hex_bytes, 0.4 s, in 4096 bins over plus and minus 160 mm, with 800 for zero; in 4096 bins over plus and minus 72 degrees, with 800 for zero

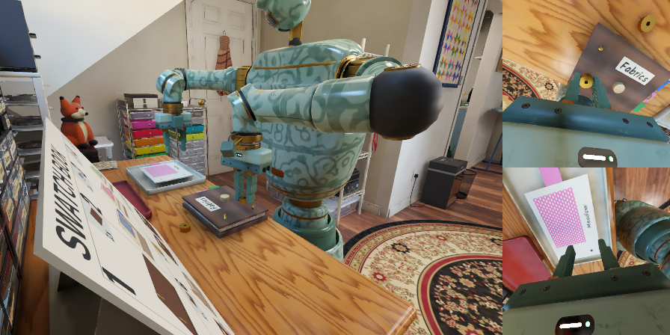R -256 207 844, 1 100 0, 79 0 61, 44. L -10 247 541, -1 100 -1, -80 -1 60, 22. Base. Camera 317, 1 31 95, 100 -2 0

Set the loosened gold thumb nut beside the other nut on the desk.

8008008008008008009A8BD69107FE800800800FFF800800800
